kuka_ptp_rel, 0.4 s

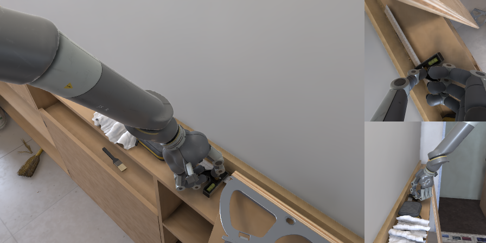R joints -86 39 5 105 -76 23 -92, 140 658 35, 28 45 -85, -44 -72 -53, 0, tips 0 -8 178, 30 14 132, 0 15 132, -30 14 132. Torso joints 852. Camera 433 315 683, -54 45 -71, 64 77 0

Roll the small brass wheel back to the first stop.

PTP_REL {A1 11.62, A2 -0.57, A3 8.65, A4 0.98, A5 7.47, A6 -6.13, A7 -6.75}
SET_thumb({thumb_x 0.0, thumb_y 3.0, thumb_z -1.1})
